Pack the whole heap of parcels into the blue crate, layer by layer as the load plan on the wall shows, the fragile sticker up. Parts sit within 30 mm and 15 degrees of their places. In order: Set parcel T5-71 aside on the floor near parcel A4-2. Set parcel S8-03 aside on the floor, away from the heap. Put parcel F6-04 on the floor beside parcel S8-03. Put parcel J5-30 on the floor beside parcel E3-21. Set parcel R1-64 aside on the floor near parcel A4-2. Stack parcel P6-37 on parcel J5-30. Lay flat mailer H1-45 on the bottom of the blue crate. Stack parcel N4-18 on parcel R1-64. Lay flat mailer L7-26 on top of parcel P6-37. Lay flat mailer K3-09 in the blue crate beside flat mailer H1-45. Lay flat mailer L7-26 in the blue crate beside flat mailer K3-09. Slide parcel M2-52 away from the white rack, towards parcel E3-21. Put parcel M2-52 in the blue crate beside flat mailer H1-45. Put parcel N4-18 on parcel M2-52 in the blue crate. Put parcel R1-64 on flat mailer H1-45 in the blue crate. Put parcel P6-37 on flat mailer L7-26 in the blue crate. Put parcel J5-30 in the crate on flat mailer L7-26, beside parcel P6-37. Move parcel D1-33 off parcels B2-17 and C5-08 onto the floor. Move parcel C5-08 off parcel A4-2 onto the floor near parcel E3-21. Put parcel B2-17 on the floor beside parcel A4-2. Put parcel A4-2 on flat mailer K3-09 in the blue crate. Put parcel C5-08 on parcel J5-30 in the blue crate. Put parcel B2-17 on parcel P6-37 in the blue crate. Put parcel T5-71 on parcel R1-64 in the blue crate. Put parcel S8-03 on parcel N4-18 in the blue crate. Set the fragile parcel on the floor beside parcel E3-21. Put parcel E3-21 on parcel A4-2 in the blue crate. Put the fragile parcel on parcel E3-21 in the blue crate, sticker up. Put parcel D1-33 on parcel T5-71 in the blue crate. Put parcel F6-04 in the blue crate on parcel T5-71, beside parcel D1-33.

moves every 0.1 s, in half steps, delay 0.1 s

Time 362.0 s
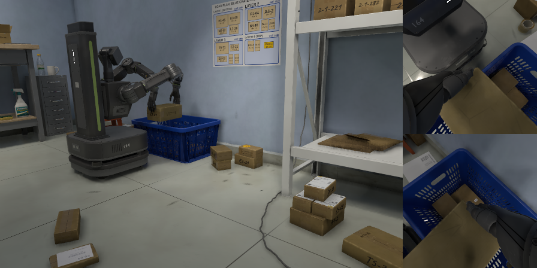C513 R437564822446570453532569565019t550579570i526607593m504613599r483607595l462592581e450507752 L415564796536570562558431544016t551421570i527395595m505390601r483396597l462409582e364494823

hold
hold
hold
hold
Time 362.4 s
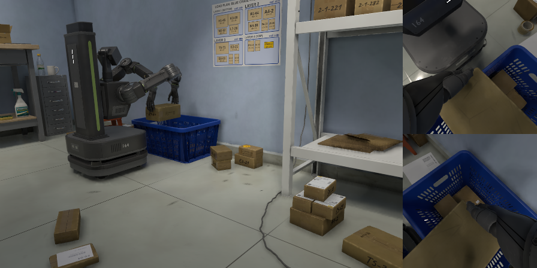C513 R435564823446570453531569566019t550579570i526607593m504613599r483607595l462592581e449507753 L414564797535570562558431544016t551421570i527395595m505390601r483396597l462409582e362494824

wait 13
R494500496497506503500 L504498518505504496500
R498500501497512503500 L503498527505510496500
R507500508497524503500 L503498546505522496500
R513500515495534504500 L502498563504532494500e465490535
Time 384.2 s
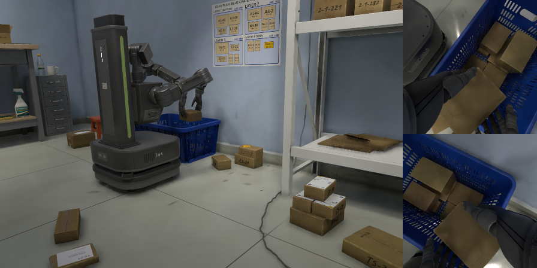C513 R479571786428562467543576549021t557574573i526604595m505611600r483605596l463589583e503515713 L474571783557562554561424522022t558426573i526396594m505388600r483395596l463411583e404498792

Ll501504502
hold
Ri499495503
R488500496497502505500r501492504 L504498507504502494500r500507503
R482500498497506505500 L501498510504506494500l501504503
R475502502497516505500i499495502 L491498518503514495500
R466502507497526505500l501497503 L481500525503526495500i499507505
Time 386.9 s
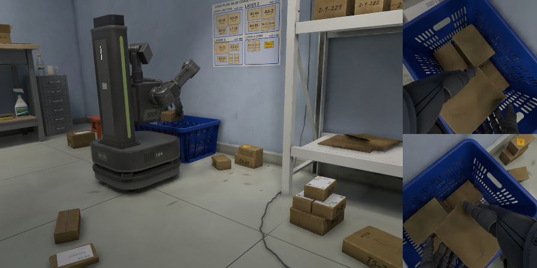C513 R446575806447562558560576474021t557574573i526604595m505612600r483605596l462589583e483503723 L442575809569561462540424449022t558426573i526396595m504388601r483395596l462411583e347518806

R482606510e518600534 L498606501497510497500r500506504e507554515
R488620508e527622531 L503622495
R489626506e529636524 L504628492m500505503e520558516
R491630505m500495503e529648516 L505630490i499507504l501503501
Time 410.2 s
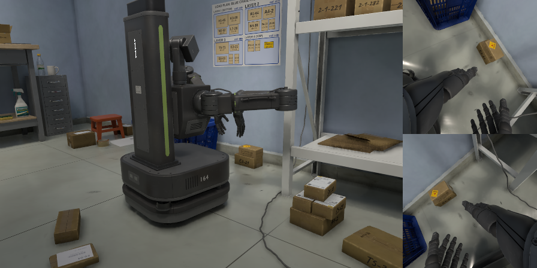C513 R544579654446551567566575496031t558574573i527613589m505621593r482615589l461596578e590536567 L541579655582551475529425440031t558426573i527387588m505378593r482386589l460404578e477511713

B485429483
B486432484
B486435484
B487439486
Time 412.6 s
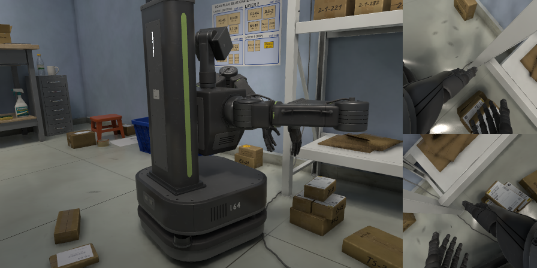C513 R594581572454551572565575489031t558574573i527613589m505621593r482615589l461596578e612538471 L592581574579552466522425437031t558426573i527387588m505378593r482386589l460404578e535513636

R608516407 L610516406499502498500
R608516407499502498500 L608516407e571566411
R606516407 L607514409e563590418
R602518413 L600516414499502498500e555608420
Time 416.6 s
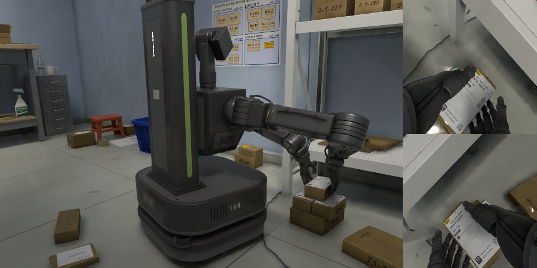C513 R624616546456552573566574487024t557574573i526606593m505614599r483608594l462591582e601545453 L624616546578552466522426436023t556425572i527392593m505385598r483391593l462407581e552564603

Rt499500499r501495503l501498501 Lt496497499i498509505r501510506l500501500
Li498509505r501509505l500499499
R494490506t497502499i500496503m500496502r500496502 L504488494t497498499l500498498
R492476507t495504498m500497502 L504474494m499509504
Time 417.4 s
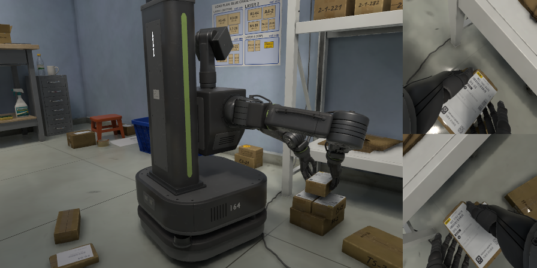C513 R625609545457553573567573486020t551578570i526607594m505615599r483608594l462592581e600544451 L624609546578553466522427436015t551421571i526397596m505390601r483396596l462409583e553561604

R466414537503506503500t499500500 L479410524496510495500l499497497e503410554
R446440560503512503500 L459438548497516497500i499505502e484426584
R427466584503518503500i500495503m500496502r500496503 L440466573497522497500e463442610
R411484600503522503500t508495502i500498501m500498501r500497502l500498501 L427484590497526497500i499506503m499508504r500507504l500498498e443458627
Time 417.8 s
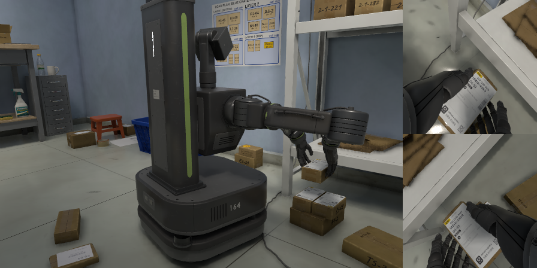C513 R621597550460553575566573483019t550579570i527606594m505614599r483608594l462591582e600541450 L620597551577552463519426435016t550421571i526397595m505389600r483395596l462408582e553549611

R404492608505526503500m500497502 L417492600497530499500
R399496614505528503500i500497502r500496503l500497502 L412496603497532499500
R400496616505528503500m500495503 L411496606496532499500m500508504r501506503
R398496617505528503500i500495503r501494504l501496503 L411496606495532497500l499498497
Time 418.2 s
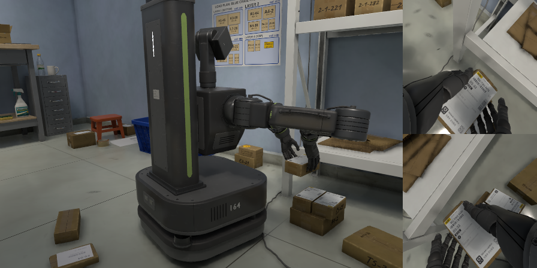C513 R608596566471554579563573474025t557574572i526608592m505615598r482609594l462592581e607542461 L607596567570553452509427433015t550421571i526398596m505390601r483395596l462408582e544543631

R398496619505528503500i500495504m500494504l501495503e547528666 L411496606495532497500m500507504
R398496619505530503500i500495504r501494504e536516682 L411496606497532497500i498504502e364480605
R398496619505530503500i500494504m500494504r501494504l502495503e522494697 L410498604497532499500m499507504r500505503l499497497
R398496619506530500500m500494504r501493504e506466707 L410498604497532499500
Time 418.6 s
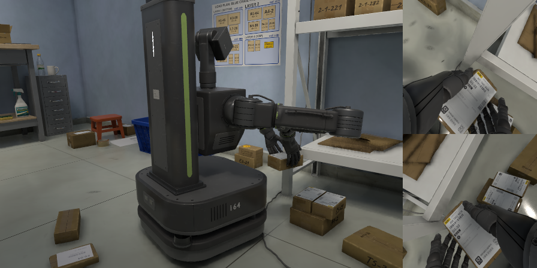C513 R594596583483554583558573464024t558574572i526607594m504614599r482607595l462590582e615546485 L593596584562553442499426432016t550421571i526397596m505389601r484395596l462408582e526541649

R402496617506528500500m500494504e483444713 L412498601496530499500i499505503l500498498
R405496614506528500500i500494503 L415496598495530497500i499507504m500509505r501507504
R418496601504524501500m500494503e448430678 L425496584495526497500m500510505r501508504l500499498
R434496581504518501500e446432641 L441498564495522497500i498508504
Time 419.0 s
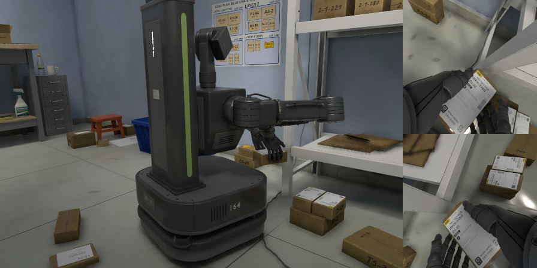C513 R580596599497553585552573456023t558574572i526605595m504613600r483606595l462589583e615540516 L580596601552553433489427433016t550421571i526396595m505388600r483394596l462408582e503537660

R456496557504512501500r502494503e455438598 L461498541495516497500
Rm500494503 L479498518m499510505
R488498521r502493504 Lm499509505
Rm501494504 Li499506503
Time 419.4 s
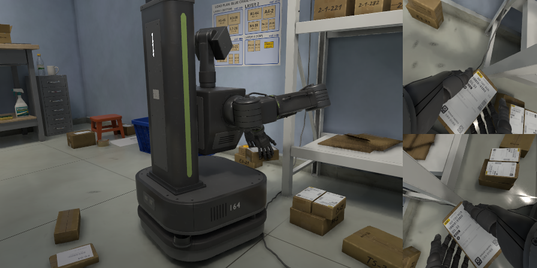C513 R573596607503554584548573452022t558574572i526605594m505612600r483606595l462589583e608531533 L573596608547553429483427434015t550421571i526397596m505389601r484395596l462409582e488536663

Lm499508504r500506503l499498497
Li499505503
hold
Ri500495504 B496500502
Rm500494503l501498502 B483500507
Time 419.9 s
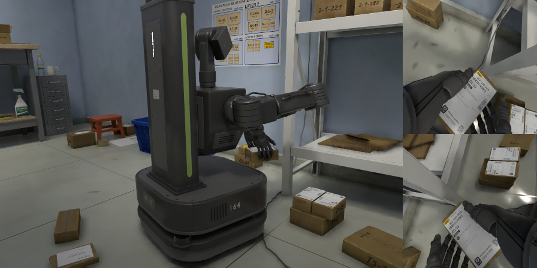C513 R573596607503554584548573452022t558574572i527605594m505612600r483606595l463589583e608530535 L573596609547553429483427434016t550421571i526396595m505389600r483395595l462408582e487536663

Ri499495503r501494504 B468500514
Rl501498501 Li498507503 B457499519
B458499519
Lr501507504 B468500514
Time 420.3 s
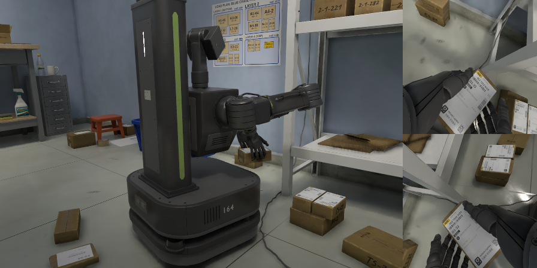C513 R561596604500554584550573453022t558574572i526605595m505612600r483606596l463589583e598530532 L561596605550552431485427434016t550421571i526396595m505389600r483395595l462408582e473536656

Li499506503 B485500506
Rl500498501 Lr501506504
Rr501493503 Lm500508504l500498498
Li499505503l500498498
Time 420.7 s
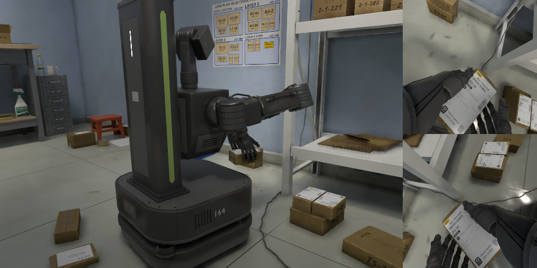C513 R553596600498554584551573455022t558574572i526605595m505612600r483606596l463589583e591530530 L552596602551553432487427433016t550421571i526397595m505389600r483395596l462408582e464536651

Rm499494504
Li499506504
Lr500507504
Rm500494503l501499501 Li499507504m499509505
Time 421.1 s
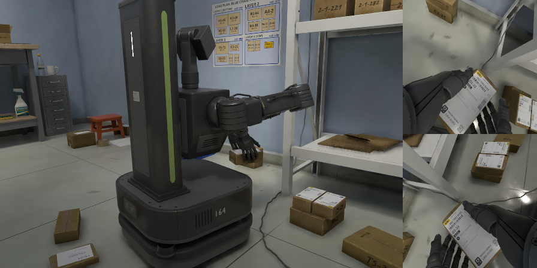C513 R553596601498554584551573455022t558574572i526605595m504612600r483605595l462589583e592530530 L553596602551553432487427433016t550421571i526396595m505388600r483394596l462408582e464536651

Lr500508504l499498498
Rr501494504 Li499508504m500510505r501508504
hold
Ri500495502
Li498506503m499508505
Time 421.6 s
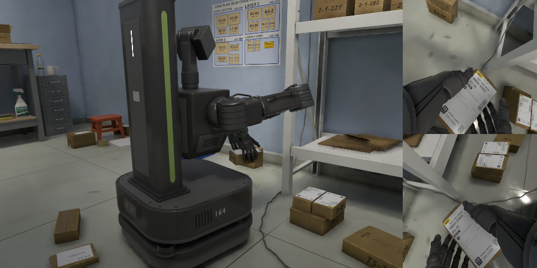C513 R553596601498554584551573455023t558574572i526605595m504612600r483606595l462589583e592530530 L553596602551553432487427433015t550421571i526397596m505389601r483395596l462409582e464536651

Lm499508504r500506503
R500500500500500500500i500495503 L500500500500500500500
R504508505500498500500 L502508506500498500500i499505503
R508518516502494499500 L505518515500494500500m500507504l500497497
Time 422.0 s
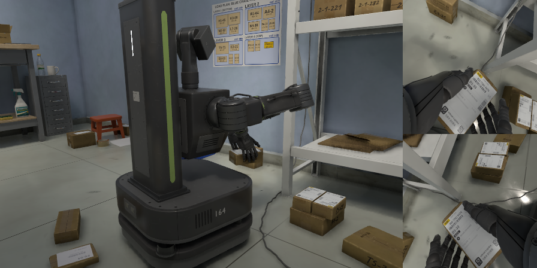C513 R553596600498554584551573454022t558574572i526604595m504612600r483605596l462589583e592530530 L553596602551553433487427433014t550421571i525398596m504390601r483396596l462408582e464536651

R515538537503486501500 L514538529497486499500m500507504r501506503
R522556554503478501500i500498502 L522556545497480499500m500506503l499497497
R527572569503474501500m501497502r501496502l500501499 L527574561497474499500i499502501
R532584578503470501500 L529584568497472499500
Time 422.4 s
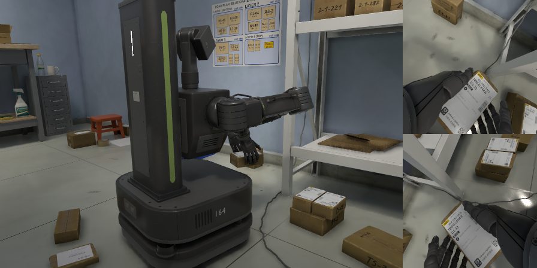C513 R555602605492555583554573457021t558574572i526604595m505611601r483604597l463588584e591533531 L555602608556553437492427432013t550421571i525399597m504392602r483398597l462408582e464538651

R534588583504468501500 L531590574497470499500m500505502
R537590585504468501500i499497501m500497502r501496502e477554531 L534592575497468499500e528544495
R535590585504466499500e474566528 L534592575500468500500r501504502e534546493
R535590585504466499500r501497502e469578527 L536592575499468498500l500497497e539546491
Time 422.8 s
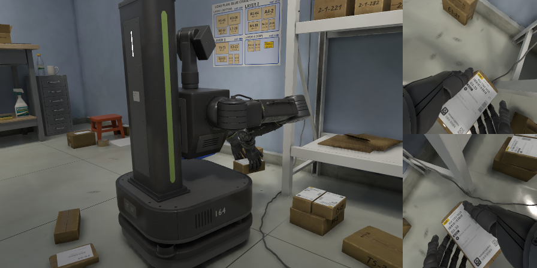C513 R560616617479555581560573466022t558574572i527605595m505612601r483605596l463589583e589541534 L560615620565553446503427432013t550421571i525399597m504392602r483398597l461407581e467545650

R535592585503468501500 L536590575499468498500m500504502
R534590583503468501500 L536590575499468498500
R532580578503472501500r501496502e444582536 L532580569499470498500i500501500
R527570569504474501500e442588528 L529572560499474498500r501505503
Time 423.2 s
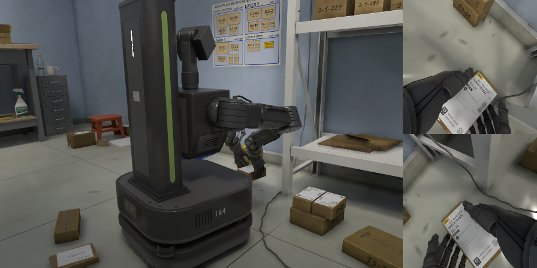C513 R565630630466555576564573477022t558574572i526605594m505612600r483605596l463589583e584552539 L565630632573553457514427433013t550421571i525399597m504392602r483397597l462407581e472552649

R519560551504482501500m499496502e446586516 L523560543499482498500
R511554532r500497501e452578508 L517554524499488498500i500502501
R503550516503494501500i500497503e458568501 L510548511l499498498
R500546506e463560498 L507544502i499503502m500505503
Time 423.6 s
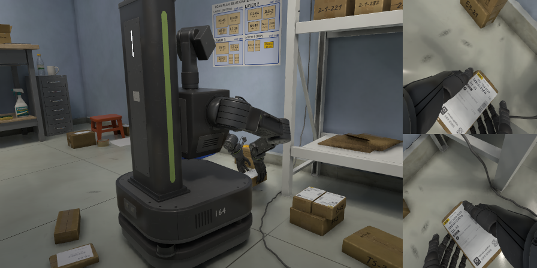C513 R569640637459554573567573483022t558574572i526605594m505612600r483605596l463589583e576564542 L568640640577553465521427435013t550421571i525399597m504392602r483397597l462406581e477558647

R497542503e468550498 L504540499
R496536501e470540499 L505532496m500505503
R496524501m500497502r500498502e479528501 L505522496i500503501
Lm500505502l500499498
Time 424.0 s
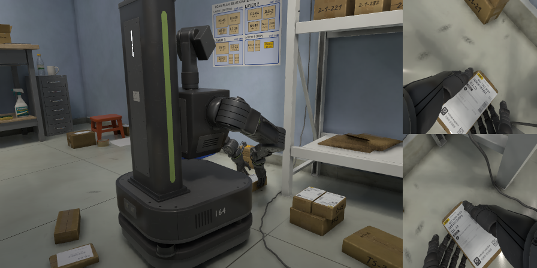C513 R569646638458554573567573484022t558574572i526605595m505612600r483605595l463589583e571572542 L568646640577553465521427435013t550421571i524400597m504392602r483398597l461406580e479562645

Ri499496502 Lr501505503
Li499503502
Ri499496501 Lt507504502i502494497m501495497r500496498l501503501
Li502493496m501493497r500495497l501503501
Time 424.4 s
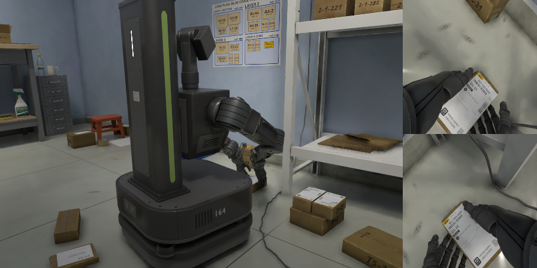C513 R569647638458554573567573484022t558574572i526605595m505612600r483605596l463589583e570574542 L568647640577554466522427435012t550421571i524401598m504393602r483398598l462407581e480563645

Rr500498501 Lt506504502i502493496m501494497r501496497l500502501
Ri501501499m500502499r500503498l499503498 L501496497i502494496m501494496r500495496l499498497
R497498499i501502499m500503498r500504498 L500496500i501497498m500497498r500495496l499497497
R499498498i501506497m500506496r499506496l498504497e498510494 Lt501501500i500497497m500496497r499495496l499495494
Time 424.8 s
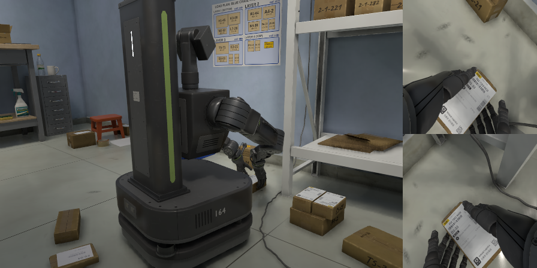C513 R569647638458554573566573484022t558574572i526605594m505613600r483606595l462591582e570574542 L568647640577553465521427435025t557426573i527391592m505384598r483391593l462410583e480563645

R503498495i501506496m500505496r499505496l499503498e499512492 L497498503r500498499l499495494
R506498494i500505496m500505496r499504496l499503498e501514489 L495498504i500496497m500496496r500497498l499494494
Ri500504497m500504496r499504497l499503498e501512489 L495498504m500497497
R504494494 L495494504
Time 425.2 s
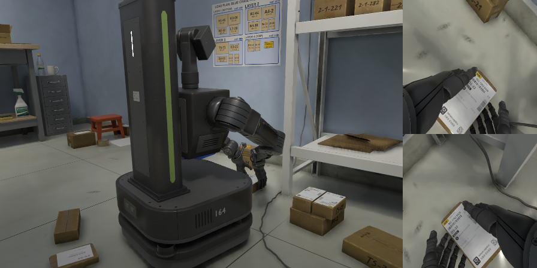C513 R569647637458554573566573485029t558574572i527611590m505619595r482612591l461595579e570575541 L568647640578553465521427435030t558427573i527388589m505380594r482386590l461405579e479563645

R503488497r500501499l500501499e505506490 L497486503
R503470497e515498489 L499470503
R502448499 L498448501
R500428500 L500430500
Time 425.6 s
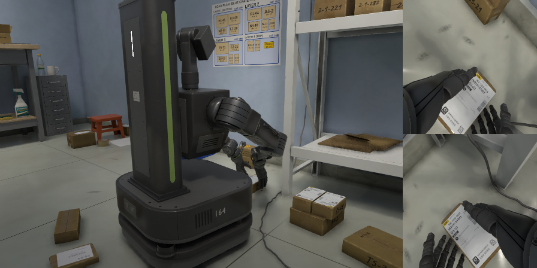C513 R570645637458554573566573484031t558574572i527613589m505621593r482614589l461596578e571576539 L568645641578553465521427435031t558427573i527387589m505379593r482386589l461404579e478562645

R500418500 L499420498
R499406498 L499406498
R500388500 L499388498e474438517
R501384496500496500500 L503384495500498500500e482438515
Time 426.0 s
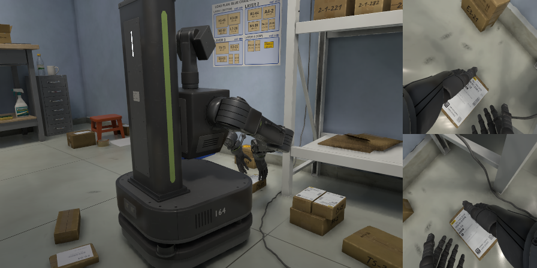C513 R570633637458554573566573484031t558574572i527613589m505621593r482614589l461596577e577571537 L568633641578553465521427435031t558427573i527387589m505379593r482386589l461404579e475556648

R506402485498492501500 L504402486499494503500
R513430468494484502500 L506430468496484506500
R521456451493472504500 L511458450494474508500
R529474435489462506500 L513474432492464509500
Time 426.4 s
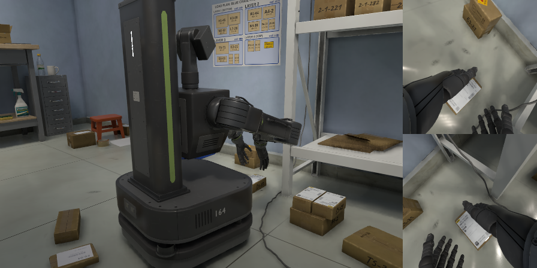C513 R571618634455555570567573486031t558574572i527613589m505621593r482614589l461596577e583564534 L568618638578554468525426437031t558427573i527387589m505379593r482386589l461404579e473547650

R534484425487456504500 L516484421491456510500
R535486423485454505500 L516486416489454510500
R535488423484452503500 L516488415489452510500
R535488423484452503500 L515488413489452510500
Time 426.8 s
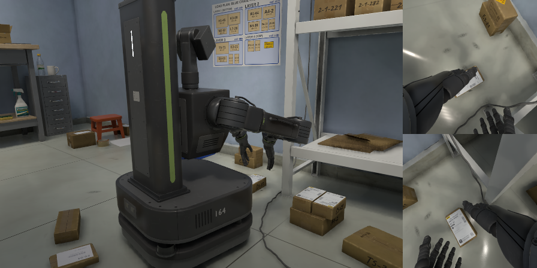C513 R575616623439558555567574496031t558574572i527613589m505621593r482614589l461596577e590561526 L571616627581557483542425449031t558427573i527387589m505379593r482386589l461404579e480548648

R533490423484450501500 L514490411489452510500e583508470
R532488426485450499500 L514490411486452509500e588492466
R531488428485450499500 L514490411485452507500e591474463
R529488429485450499500 L512490410485452507500e593460458
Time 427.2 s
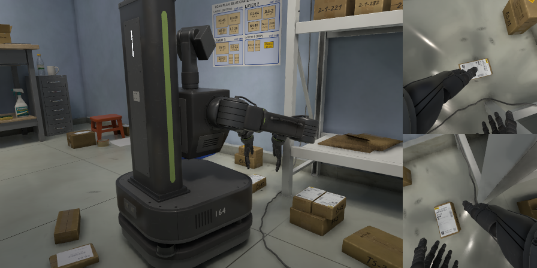C513 R580615611428561532566575507031t558574572i527613589m505621593r482614589l461596577e594559520 L573614614580560500557425466031t558427573i527387589m505379593r482386589l461404579e492549644

R528490432484450497500e514474485 L510490410485452507500e591456450
R526490432484450495500e513464489 L510490410485452505500e590452447
R524490433483452493500e513456494 L509490408485452505500e586452442
R522492434485452492500e512454492 L509490408484454503500e581452439
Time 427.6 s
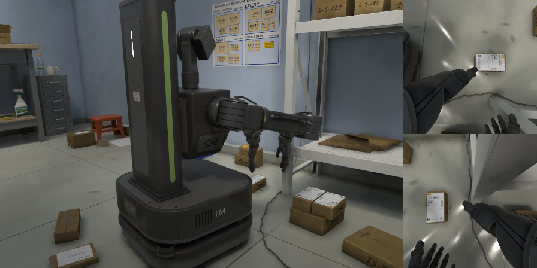C513 R584613599424564507564574518031t558574572i527613589m505621593r482614589l461596577e596555517 L574613601576564515565425488031t558427573i527387589m505379593r482386589l461404579e506543637

R520492434485452492500e511452494 L509492406484454503500e576458437
R518492435487450492500e509452495 L509492406484454501500e562476435
R516490435486450490500e508452493 L510492404483452499500e560492440
R512490437486450490500e506452494 L511492406483454499500e553488438
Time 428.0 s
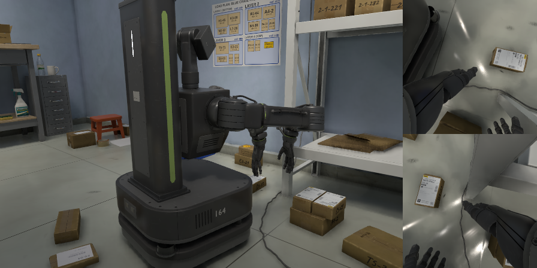C513 R587612588428567483561574529031t558574572i527613589m505621593r482614589l461596577e598548515 L576612587569566528566426511031t558427573i527387589m505379593r482386589l461404579e518537628

R511492439488452489500e505454496 L511492406483454499500e550488435
R509492446490458491500e504456492 L508492417485462499500e539494447
R507494458493468492500e505464496 L506494435489470497500
R503496472494478494500e499474498 L504496456493480498500
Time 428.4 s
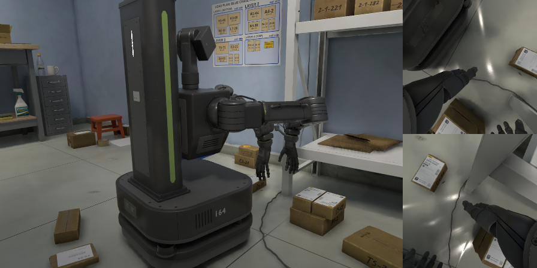C513 R589612579438569462557572539031t558574572i527613589m505621593r482614589l461596577e599540514 L577611574562569538561428532031t558427573i527387589m505379593r482386589l461404579e526535618

R501498485e499484503 L502498476
hold
hold
R499498498
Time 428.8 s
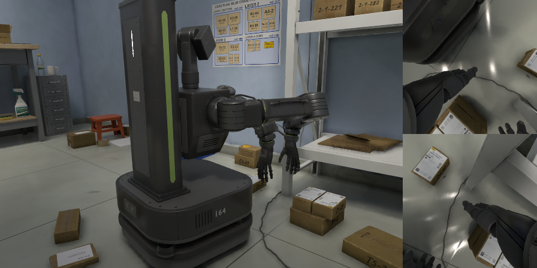C513 R590611576443569457556572541031t558574572i527613589m505621593r482614589l461596577e599537514 L577611570560569541558428538031t558427573i527387589m505379593r482386589l461404579e528536614

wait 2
B500497501
B500489504
B501478508
L500500500500500500500 B502465512
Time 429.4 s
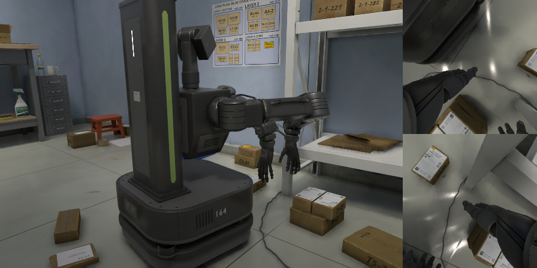C513 R590611575443569456556572541031t558574572i527613589m505621593r482614589l461596577e600536513 L578611569560569541558428538031t558427573i527387589m505379593r482386589l461404579e529536613

B502454515
B502445518
B503439521
B503435523
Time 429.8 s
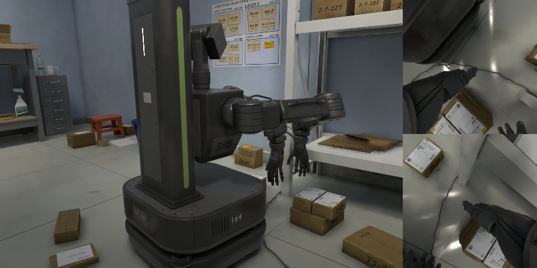C513 R599611566445569454554572544031t558574572i527613589m505621593r482614589l461596577e612536504 L587611559558569543556428540031t558427573i527387589m505379593r482386589l461404579e536536602

B504433523
B503433523
B503435522
B503440521
